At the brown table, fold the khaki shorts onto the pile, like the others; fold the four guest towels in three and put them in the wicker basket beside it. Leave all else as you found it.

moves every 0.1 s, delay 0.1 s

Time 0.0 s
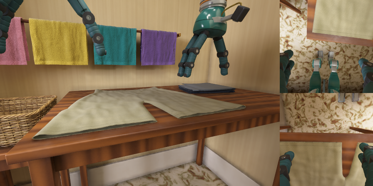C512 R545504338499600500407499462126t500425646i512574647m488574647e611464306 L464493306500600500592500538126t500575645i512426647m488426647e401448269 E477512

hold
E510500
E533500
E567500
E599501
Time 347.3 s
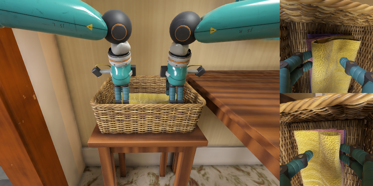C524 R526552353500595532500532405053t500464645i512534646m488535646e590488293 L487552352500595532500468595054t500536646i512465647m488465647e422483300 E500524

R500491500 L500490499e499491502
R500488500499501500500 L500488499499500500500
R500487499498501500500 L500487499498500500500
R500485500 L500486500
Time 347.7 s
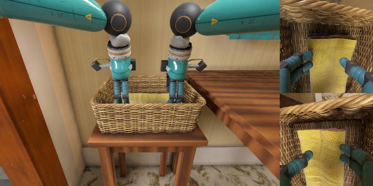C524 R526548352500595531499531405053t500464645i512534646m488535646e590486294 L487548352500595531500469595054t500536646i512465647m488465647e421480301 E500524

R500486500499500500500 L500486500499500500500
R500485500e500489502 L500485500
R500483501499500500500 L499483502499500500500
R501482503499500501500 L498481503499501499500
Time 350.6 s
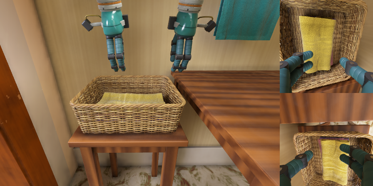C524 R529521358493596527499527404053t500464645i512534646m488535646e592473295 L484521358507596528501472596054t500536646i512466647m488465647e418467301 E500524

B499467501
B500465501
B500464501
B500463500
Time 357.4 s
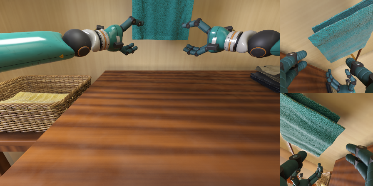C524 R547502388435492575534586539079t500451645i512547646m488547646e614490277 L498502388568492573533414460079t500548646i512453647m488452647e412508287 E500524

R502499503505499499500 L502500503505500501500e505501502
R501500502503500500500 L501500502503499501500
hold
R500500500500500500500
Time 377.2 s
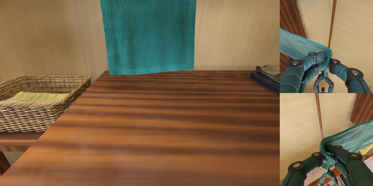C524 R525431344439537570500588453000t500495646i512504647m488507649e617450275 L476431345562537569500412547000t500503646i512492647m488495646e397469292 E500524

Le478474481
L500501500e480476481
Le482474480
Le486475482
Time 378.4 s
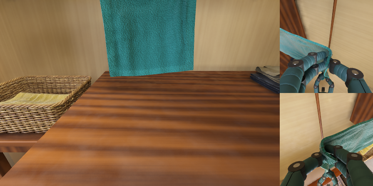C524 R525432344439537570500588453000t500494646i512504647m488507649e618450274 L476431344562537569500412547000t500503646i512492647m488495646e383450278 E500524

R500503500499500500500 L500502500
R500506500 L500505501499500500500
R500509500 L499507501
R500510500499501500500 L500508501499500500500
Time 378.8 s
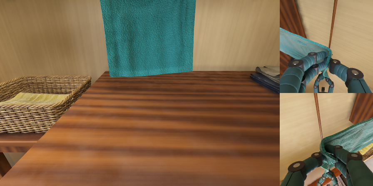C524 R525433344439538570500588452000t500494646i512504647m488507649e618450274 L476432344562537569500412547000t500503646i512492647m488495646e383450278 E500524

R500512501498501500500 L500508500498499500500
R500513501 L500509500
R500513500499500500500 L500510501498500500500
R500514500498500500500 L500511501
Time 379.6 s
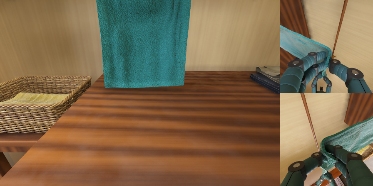C524 R525444344440541569500586449000t500495646i512504647m488507649e620454273 L476441345562541567501414551000t500503646i512492647m488495646e382453277 E500524

R500512501 L500511501499500500500e499499498
R500512502 L500510502499500500500
R500510504499500500500e500501500 L500509504498500500500
R500509507498500499500 L500509507498499501500
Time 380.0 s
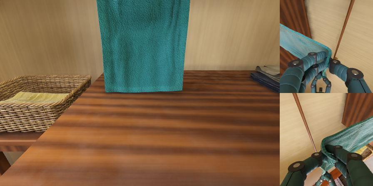C524 R525449345441542569499585447000t500495646i512504647m488507649e620456273 L476445346561542567500415553000t500503646i512492647m488495646e381453277 E500524

R500509510498501499500 L500509510
R500509512 L500508513499499500500
R500510514499501500500 L500510514498499500500
R500510514498501500500 L500510514
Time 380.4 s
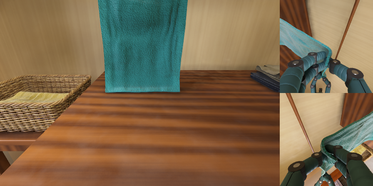C524 R525453349442544568500584445000t500495646i512504647m488507649e619457275 L476448350560544567500416555000t500503646i512492647m488495646e382455279 E500524

R500511514 L500510514499500501500
R501511514498500499500 L500511514498499500500
R501513514 L501513515498499500500
R500515515498501500500 L500515516498499500500
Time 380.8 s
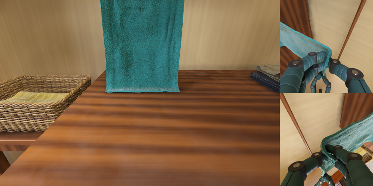C524 R525457354442546568499582443000t500495646i512504647m488507649e617459278 L476452355560546566501417556000t500503646i512492647m488495646e384457281 E500524

R500517517498501500500 L500516516498500501500
R500517517498501500500 L500517517498500501500
R501518517497501500500 L500518518497499500500
R500518518497501499500 L500518519497499500500
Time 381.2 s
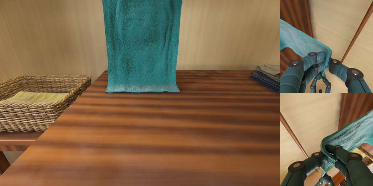C524 R525464362443548566499580441000t500495646i512504647m488507649e614463280 L477460363559548565501419559000t500503646i512492647m488495646e387460284 E500524

R500518518497501499500 L500518518498499500500
R500518518 L500518518498499500500
R501518517498500500500 L500518517497499501500
R501518516497501500500 L500517517
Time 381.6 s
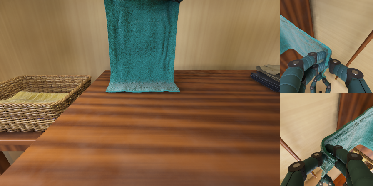C524 R525472370444552565499578437000t500495646i512504647m488507649e610466284 L477468371558551564500422562000t500503646i512492647m488495646e391464287 E500524

R500517515 L500516516498500500500
R500515515498500499500 L499515515498499500500
R500513513498500499500 L500513513498499500500
R501511511498501500500 L500512511498500501500
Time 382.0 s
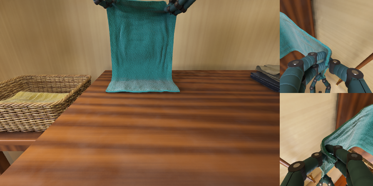C524 R526480377444554563499576435000t500495646i512504647m488507649e607469287 L477475378557554562500424565000t500503645i512492647m488495646e395467290 E500524

R500510509 L500510509
R500507507 L500507507499499500500
R500504504 L500504504
hold
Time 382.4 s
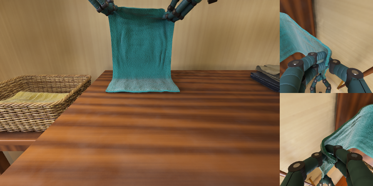C524 R526484381445555562499574433000t500495646i512504647m488507649e604471289 L477480382557555561501426567000t500503645i512492647m488495646e398469292 E500524

hold
hold
hold
hold
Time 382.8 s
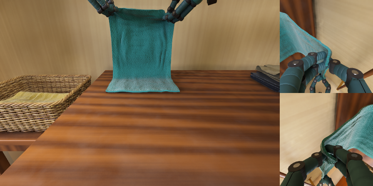C524 R526484381445555563499574433000t500495646i512504647m488507649e604471289 L477480383556555561500426567000t500503645i512492647m488495646e398469292 E500524

hold
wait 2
R500500500499500500500
hold
hold
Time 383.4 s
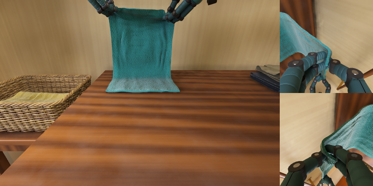C524 R526484381445556562499574433000t500495646i512504647m488507649e604471289 L477480383556555561500426567000t500503645i512492647m488495646e398469292 E500524

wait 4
R500500499 L500500499
R500503496 L500503496499500500500
R501506492499500500500e506498496 L500507492
R501509489498500500500 L500509488498500500500
R500510488498500500500 L500511486498500500500
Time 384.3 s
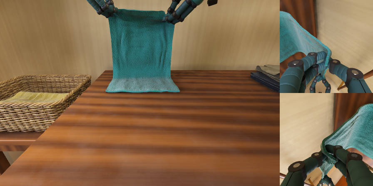C524 R526486380445556562499574432000t500495646i512504647m488507649e605471288 L477481381556556561500426568000t500503645i512492647m488495646e397469291 E500524

R500512486497501499500 L500513484497500501500
R500513484497501499500 L501514482497500501500e491501493
R501513483497500500500 L501515481497500500500e490500492
R501515482497500500500 L500516480497500500500
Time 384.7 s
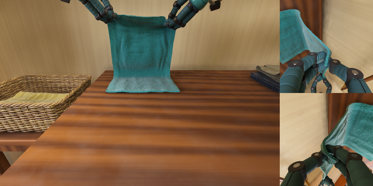C524 R526490374446559560499571430000t500495646i512504647m488507649e608472285 L477486375556558559501428570000t500503645i512492647m488495646e393471289 E500524

R500516481497500500500 L501517479496500500500
R500516481497500499500 L501517479496500500500
R501516480496500499500 L501517478497500501500
R501517479496501500500 L500518478497500501500
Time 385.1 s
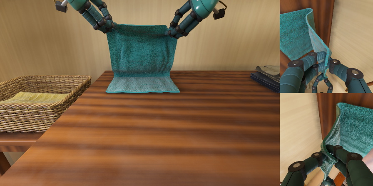C524 R526498365446561558499568427000t500495646i512504647m488507649e612474282 L477494365556561556501432573000t500503645i512492647m488495646e388472285 E500524

R500517480496501500500 L500517478496500501500
R500517481496500499500 L501517479496500500500
R500516481497500499500 L501517480497499500500
R500516481497500500500 L500518480497499501500
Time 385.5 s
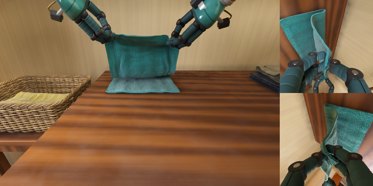C524 R526505357447565555499564423000t500495646i512504647m488507649e615476278 L477502355555564553501436577000t500503645i512492647m488495646e385474282 E500524

R500515483497500500500 L500517481497500501500
R500515483497501499500 L500516482497500501500
R500515483497501499500 L500517483497500501500
R500516482497500499500 L500517482497499501500e496502495
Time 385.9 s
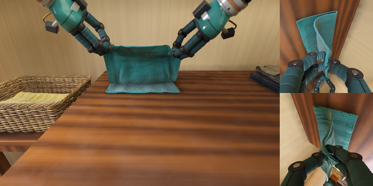C524 R526512349448567552499561421000t500495646i512504647m488507649e618478275 L477509347554567551501439579000t500503645i512492647m488495646e382477279 E500524

R501516482497500499500 L501518481497499501500
R500516482497501499500 L501518481497500501500
R500517482497501499500 L500520481497500501500
R499518482497501499500 L499519482497499501500
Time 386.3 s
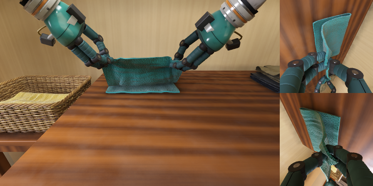C524 R526518342449570550499558418000t500495646i512504647m488507649e620480273 L477516340552570549501441581000t500503645i512492647m488495646e380479277 E500524

R500517482498501499500e503503496 L500519482497499501500
R500517482498500499500 L500518482497499501500
R500516483497500499500 L500518482497499501500
R500515484497501499500 L500517483498500501500
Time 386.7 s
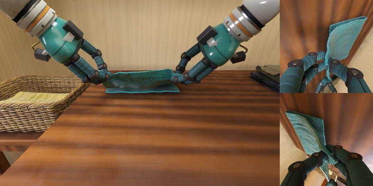C524 R526526333451573548499555416000t500495646i512504647m488507649e621482271 L477525331550573547501446584000t500503645i512492647m488495646e379482274 E500524

R499515484497501499500 L500517484498500501500e499505496
R500513486498501499500 L500515486498499501500
R500512487498500499500 L500513488498499501500
R500511489498500499500 L500512488498500501500
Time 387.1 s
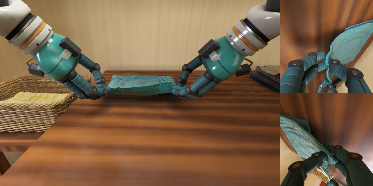C524 R526533327453575546498551414000t500495646i512504647m488507649e622485269 L477533324549575545501448585000t500503645i512492647m488495646e378486272 E500524

R500509491 L500510490498500501500
R499507493499501499500 L500507493
R500503496 L500504496
hold
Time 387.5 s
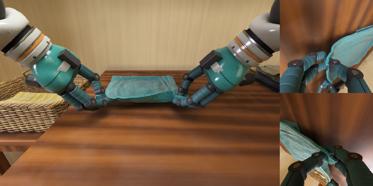C524 R526537322454577545499550413000t500495646i512504647m488507649e622488268 L477537320548576543502450586000t500503645i512492647m488495646e378488271 E500524

hold
R500500500
Rt500526484i500480489m500476487 Lt500476485i500522489m500519490
Rt500510493i500495496m500491494 Lt500492494i500508496m500504497
Rt500478501i500521501m500521500 Lt500524502i500479501m500477502
Rt500461501i500538501m500539499 Lt500545501i500464501m500461502
Rt500453501i500546500m500540500 Lt500546501i500457499m500453500
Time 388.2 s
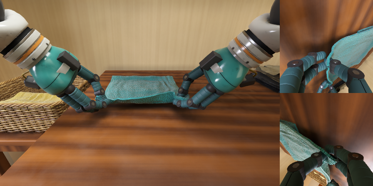C524 R526537322454577545499550413000t500493645i512507646m488509648e622488268 L477537319548576543502450587000t500506645i512489647m488493646e378488271 E500524

Rt500468499i500532499 Lt500531498i500471498m500469498
Ri500529499m500515498 Lt500514498i500475498
Rt500495499i500530498m500508498 Li500476498m500495499
Ri500533497m500507498 Li500475498
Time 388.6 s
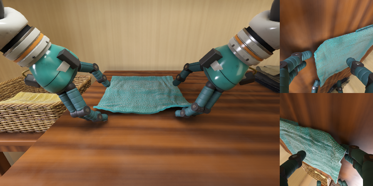C524 R526536323454576545499550414074t500448646i512533646m488546648e622487268 L477536320548576544502449586078t500551646i512463647m488450647e378488271 E500524

Ri500535497m500506499 Li500473497
Ri500536496m500505499 Li500472497
Ri500537496m500501500 Li500471497
Ri500539495 Li500470496
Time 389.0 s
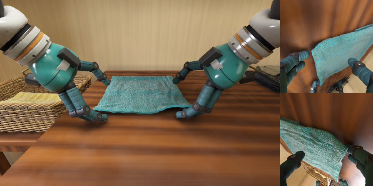C524 R526535323454576545499550414082t500447646i512539645m488553646e622487268 L477536320548576544502449586083t500553646i512458646m488448647e378488271 E500524

Ri500541494m500498501 Li500469496
Ri500542493 Li500468496
Ri500544492 Li500467495
Ri500545492 Li500466495
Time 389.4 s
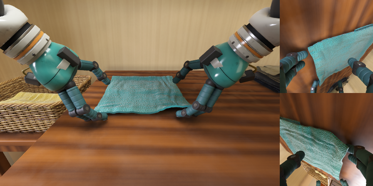C524 R526535323454576545499551414083t500447646i512542645m488552647e622487268 L477535320548576544502449586084t500553646i512456646m488448647e378488272 E500524

Ri500544491 Li500465494
Ri500544491 Li500464494
Ri500543490 Li500463493
Ri500544490 Li500462493
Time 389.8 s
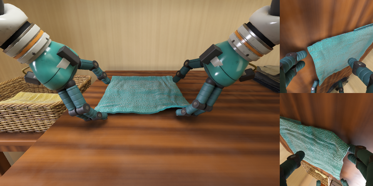C524 R526534323454576545499551414084t500447646i512545646m488552647e622487268 L477535320548576544502449586085t500553646i512454646m488448647e378487272 E500524

Ri500544489
Ri500545489 Li500463492
Li500463492
Ri500545488 Li500463491
hold
Ri500546488 Li500462491
Ri500545488
Li500462490
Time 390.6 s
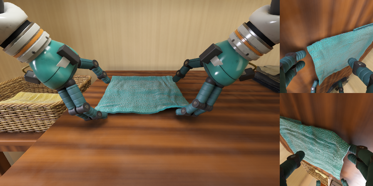C524 R526534324454576545499551414085t500447646i512547646m488552647e622486269 L477535321548576544502449586086t500553646i512452647m488448647e378487272 E500524

L500509495i500461490
hold
R500512495i500545487 L500509495
hold
R500512494 L500508495
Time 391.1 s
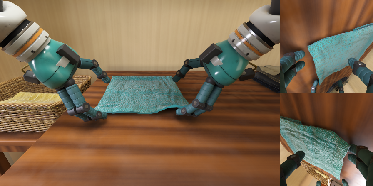C524 R525534324454576545499551414086t500447646i512548645m488552647e622486269 L477535320548576544502449586087t500553646i512449646m488448647e378487272 E500524

R501512494 L500508495
R502511493498500500500i500542488 L499508495
R503511491i500540489 L498508494498499500500i500467491
R505511488497500500500 L496508491497499501500
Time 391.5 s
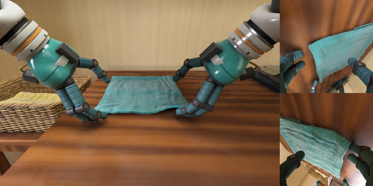C524 R525533323454577545499550413088t500447646i512552645m488552647e622486268 L477534319548576544502449586089t500553646i512446646m488448647e378487272 E500524

R507510485496500499500i500536490 L494507489496500501500i500470492
R510509484495500499500i500534491 L491506488496500501500i500473493
R511509483495501499500i500531492 L490506488495499501500i500476494
R511508482495501498500i500527493 L490505488494499502500i500482495
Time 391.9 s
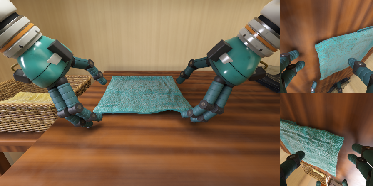C524 R528533318453579541499545411091t500447646i512559645m488552647e624484266 L475534316547578540501454589093t500553646i512437645m488448647e376485270 E500524

R510507483494500498500i500524493 L490504489494500502500i500486496
R509505485494500498500i500520494 L492502492495500501500i500493497
R507503488495500498500i500513496 L494499494496500501500i500500499
R504500494496501499500i500504499e501492500 L498496497496500502500i500510503
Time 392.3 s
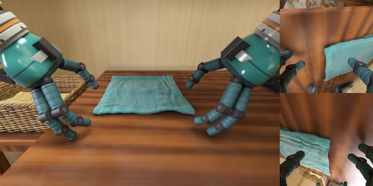C524 R531533312456583534499537407098t500447646i512573643m488552647e627480263 L471534312545583533501462593099t500553646i512425642m488448647e374481268 E500524

R501496499496501498500i500492503 L500494501495499502500i500520504e503491507
R499492504496501497500i500478506 L500493505495499503500i500520504
R498489507495501496500i500476505 L501490507495499505500
R497487510495501494500i500481503 L502488509495498506500i500507501
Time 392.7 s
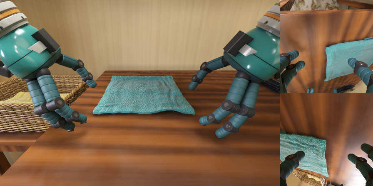C524 R532532311459586529498531405097t500447646i512571644m488552647e626477265 L470531312542586528501469595091t500553646i512441646m488448647e375478270 E500524

R497485513495502493500 L503486512495498507500
R497486514495502493500 L503486514495498507500
R497487515495502493500 L504486515495498507500
R496489514495502493500 L504489515495498507500
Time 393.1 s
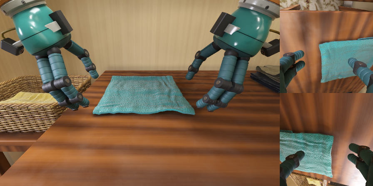C524 R532526316468592523499524403088t500447646i512552646m488552647e620475274 L471526316533592522501476597088t500553646i512448647m488448647e382475278 E500524

R496491515495501493500 L504492515495499507500
R496496516496501494500 L504496515496499507500
R496500516496501494500 L505500516496499506500
R496502517496501494500 L506503518496499506500
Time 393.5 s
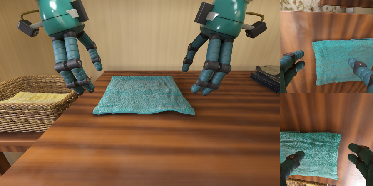C524 R530522322477596517499517401088t500447646i512552647m488552647e612473282 L473522323523596516501483599088t500553646i512448647m488448647e390473287 E500524

R495503520496501495500 L507504520496499506500
R494506521496501495500 L508505521496499505500
R493507522496501494500 L508506522496499505500
R493506523497500494500 L508507523496499505500
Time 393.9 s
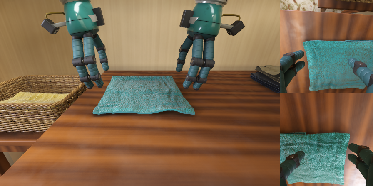C524 R528523330485598510499510401088t500447646i512552647m488552647e603474289 L476523331514598510501490599088t500553646i512448647m488448647e400473293 E500524

R493506523497500495500 L509507523497500505500
R493507522497501495500 L509507522497500505500
R494507520497501495500 L509506521497500505500
R494506519497500496500 L507506519497500504500
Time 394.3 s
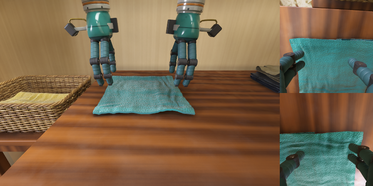C524 R525526340494600504499504400088t500447646i512552647m488552647e591474295 L479526340507600504501496600088t500553646i512448647m488448647e412474299 E500524

R495506517498500497500 L507506516498500504500
R496504513499500497500 L505505513499499503500
R497503509499500498500 L504503510499500502500
R498502505 L502502506
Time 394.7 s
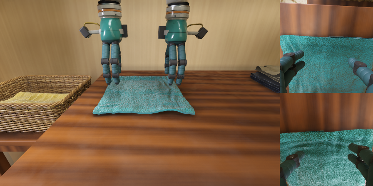C524 R523528347499600501499501400088t500447646i512552647m488552647e582474299 L482528347501600500501500600088t500553646i512448647m488448647e422473302 E500524

L501501502
hold
hold
R500504500 L500503500
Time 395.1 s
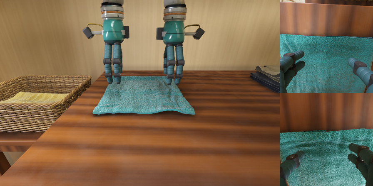C524 R523529348499600500499500400088t500447646i512552647m488552647e580474299 L483529349500600500502500600088t500553646i512448647m488448647e425473303 E500524

R500507500 L500507499
R500510500 L500510499
R500511499 L500511499501500500500
R499513499501500499500 L500513499
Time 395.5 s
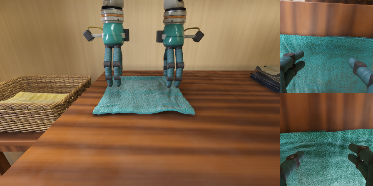C524 R523531348499600500499500400088t500447646i512552647m488552647e580475299 L483531349500600500501500600088t500553646i512448647m488448647e424475302 E500524

R499513499 L500513499
R500512499 L500513499
R500512499 L500512499501499500500
R500510499 L500509499
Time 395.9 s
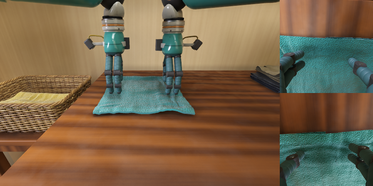C524 R523536348500600501499501400088t500447646i512552647m488552647e580478299 L483536348500600501502499600088t500553646i512448647m488448647e424477302 E500524

R500507499 L500506499
R500504500 L500504500
Rt500499500i500499500 L500502500
Rt500504500i500495500m500496500
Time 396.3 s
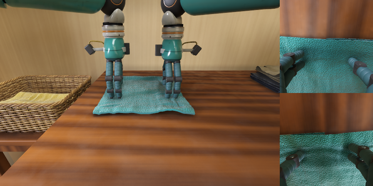C524 R522540348500600501499501400088t500447646i512552647m488552647e580479299 L483540348500600502501498600088t500553646i512448647m488448647e424479302 E500524

Rt500509500i500491500m500492500
Rt500510500i500491500m500491500
Rt500507500 L500501500
R500502500 L500503500
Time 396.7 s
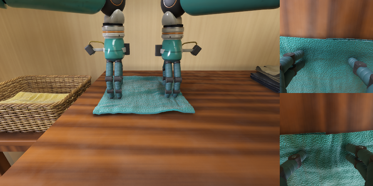C524 R522540348500600501499501400076t500452646i512545646m488546647e580479299 L483540348500600502501498600088t500553646i512448647m488448647e424479302 E500524

R500503500t500501500 L500504500
L500504500t500499500i500502500m500502500
R501503500 L500504500t500495500i500505500m500505500
R501504500500500500500i500498500m500498500 Lt500493500i500507500m500507500
